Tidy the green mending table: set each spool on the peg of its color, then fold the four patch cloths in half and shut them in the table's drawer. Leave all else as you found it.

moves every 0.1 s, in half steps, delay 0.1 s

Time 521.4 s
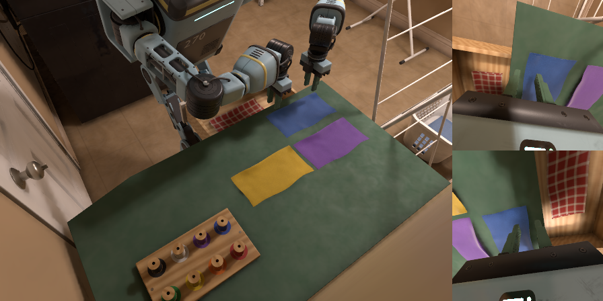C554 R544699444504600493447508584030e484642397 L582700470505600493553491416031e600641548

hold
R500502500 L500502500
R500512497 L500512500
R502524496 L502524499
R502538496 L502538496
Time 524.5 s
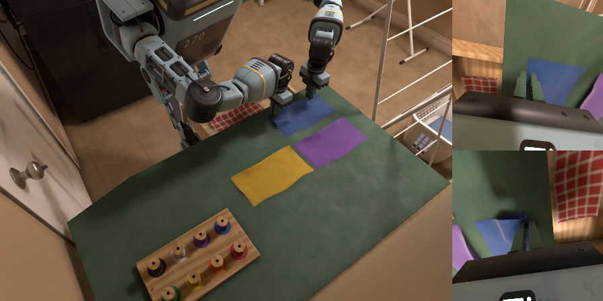C554 R546711442504600493446508584007e483648398 L584711468504600494554492416008e600645545

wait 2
R504508492 L507510492
R502506493 L505508494
R501504494 L504506495
R501502494499500498495 L503504498
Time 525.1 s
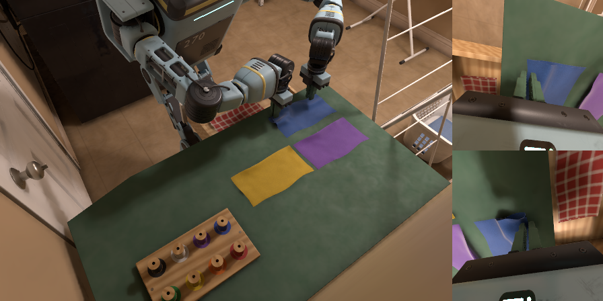C554 R546711441504600493446508584006e483648398 L584711467504600493554492416007e600645544

R500500497 L502502499
R499496498 L502500499499500498495
R500494500 L500496500
R500490500 L500492500
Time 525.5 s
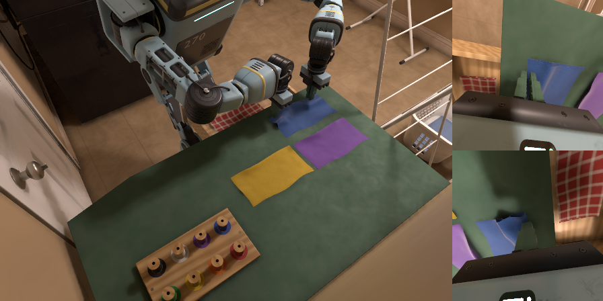C554 R546710441505600493447509584000e483648397 L584711467505600493554491416006e600645545

R500486500e502488499 L502486499
R500488500e502486499 L502486499
hold
hold
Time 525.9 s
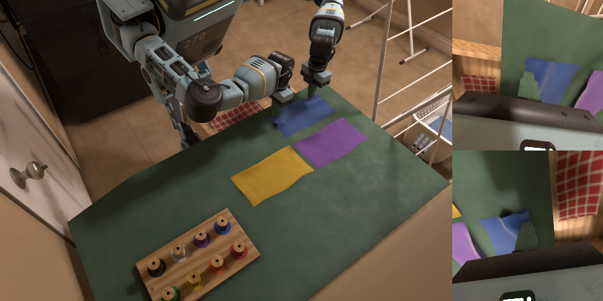C554 R546707441505600493447509584000e483646397 L584709467505600492554491416000e600644545

R502498499501500502510 L502498499501500502510
R502496496501500502528 L502496496503500500528
R504494495504500502500 L504494495504500502500
R504494492505500504524 L504494495505500504535
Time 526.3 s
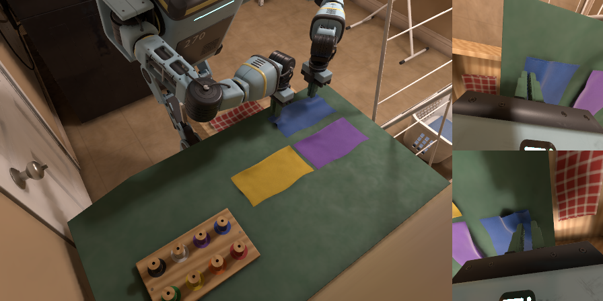C554 R546707441504600493446508584022e483646397 L585708467505600493554492416012e600644544

R504494492506500505500 L504492492506500505500
R505496494505500504510 L504494492505500504511
R504502495504500502500 L504504495504500502500
R502512496 L503512498
